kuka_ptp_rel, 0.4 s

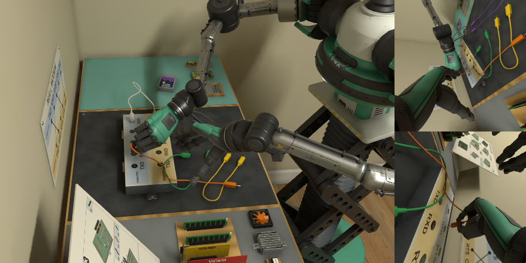R joints 79 37 -99 93 2 -39 33, 644 -83 895, 72 -29 -62, 48 86 16, 0, tips 6 38 123, 17 55 125, 7 45 63, -10 43 56, -22 42 51. L joints 71 53 -68 103 87 -43 -69, 568 100 982, 64 -8 -76, 12 99 0, 96, tips 15 12 123, 21 -106 124, 4 -106 125, -13 -107 122, -28 -104 102. Torso joints 275. Base. Camera 842 733 1629, -33 -71 -63, -93 37 7

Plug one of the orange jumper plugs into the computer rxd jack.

R: PTP_REL {A1 -0.65, A2 -0.58, A3 0.16, A4 -0.67, A5 -0.68, A6 0.02, A7 0.33}
R: SET_thumb({thumb_x 1.0, thumb_y -0.9, thumb_z -0.1})
R: SET_index({index_x 0.5, index_y -1.3, index_z -0.2})
L: PTP_REL {A1 0.01, A2 -0.06, A3 -0.01, A4 -0.07, A5 0.00, A6 -0.01, A7 -0.02}
